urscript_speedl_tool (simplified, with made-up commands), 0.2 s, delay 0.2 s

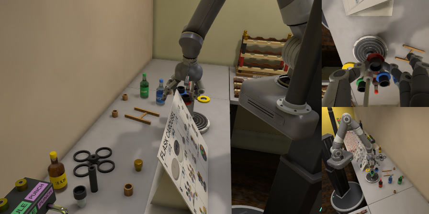R 128 479 1013, 2 97 23, -97 -4 22, 30, tips 0 -27 174, 30 94 176, 0 26 177, -30 95 176. Base. Camera 660, 2 47 88, 100 -3 0

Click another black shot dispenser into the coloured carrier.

speedl(in_tool([-0.001, 0.001, -0.003, 0.00, 0.00, 0.00]), a=5)
rq_move(230)
set_thumb([0.000, 0.000, 0.000])
set_index([0.000, 0.000, 0.000])
set_middle([0.000, 0.000, 0.000])
set_ring([0.000, 0.000, 0.000])
set_base([0.000, 0.000, 0.00])
